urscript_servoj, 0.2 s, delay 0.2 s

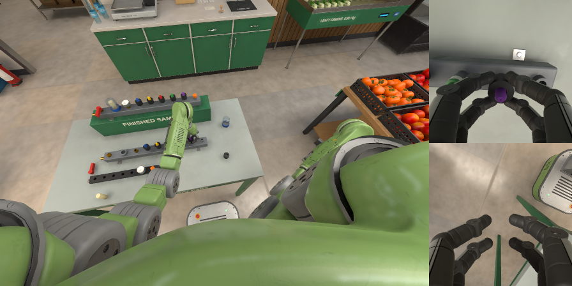R joints 61 -17 57 74 116 152 -59, 268 -531 970, -1 0 -100, -42 91 0, 22, tips 18 -19 146, 18 19 147, -18 19 146, -18 -19 146. L joints -18 13 25 64 134 128 -115, 532 51 897, 0 0 -100, 4 -100 0, 11, tips 19 13 145, 18 -14 145, -18 -11 145, -18 12 145. Torso joints 810. Base. Head -10 62. Camera 96 -14 1638, 46 -8 -88, -18 -98 0
servoj([1.0560, -0.2887, 0.9879, 1.2965, 2.0297, 2.6512, -1.0330]) # right
rq_move(210) # right
set_thumb([0.018, -0.019, 0.146]) # right
set_index([0.018, 0.019, 0.147]) # right
set_middle([-0.018, 0.019, 0.146]) # right
set_ring([-0.018, -0.019, 0.146]) # right
servoj([-0.3116, 0.2203, 0.4368, 1.1231, 2.3468, 2.2297, -2.0130]) # left
rq_move(233) # left
set_thumb([0.019, 0.013, 0.145]) # left
set_index([0.018, -0.014, 0.145]) # left
set_middle([-0.018, -0.011, 0.145]) # left
set_ring([-0.018, 0.012, 0.145]) # left
set_torso([0.810])
set_base([0.000, 0.000, 0.0000])
set_head([-0.1793, 1.0795])

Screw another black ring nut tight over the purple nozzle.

servoj([1.0566, -0.2875, 0.9866, 1.2961, 2.0306, 2.6503, -1.0328]) # right
set_middle([-0.018, 0.020, 0.147]) # right
set_ring([-0.018, -0.019, 0.147]) # right
servoj([-0.3102, 0.1765, 0.5397, 1.0468, 2.3701, 2.1937, -2.8446]) # left
rq_move(255) # left
set_thumb([0.019, 0.008, 0.143]) # left
set_index([0.019, -0.005, 0.141]) # left
set_middle([-0.018, -0.002, 0.142]) # left
set_ring([-0.018, 0.002, 0.141]) # left
set_base([0.000, 0.000, -0.0003])
set_head([-0.1808, 1.0784])
